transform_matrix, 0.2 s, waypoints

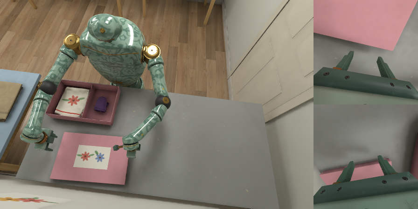R 678 -278 59, 1 -1 -100, -100 -5 -1, 70. L 652 210 59, 0 0 -100, -100 -6 0, 70. Base. Camera 826 321 1112, -43 -1 -90, -13 99 5
right matrix: 0.053 -0.999 0.005 0.678 -0.999 -0.053 -0.005 -0.278 0.006 -0.005 -1.000 0.059; gripper: 0.070
left matrix: 0.062 -0.998 0.005 0.652 -0.998 -0.063 -0.004 0.210 0.004 -0.005 -1.000 0.059; gripper: 0.070
base: 0.000 0.000 0.000

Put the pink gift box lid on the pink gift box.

right matrix: 0.053 -0.999 0.005 0.689 -0.999 -0.054 -0.006 -0.273 0.006 -0.005 -1.000 0.034
left matrix: 0.063 -0.998 0.005 0.664 -0.998 -0.063 -0.004 0.204 0.004 -0.004 -1.000 0.034
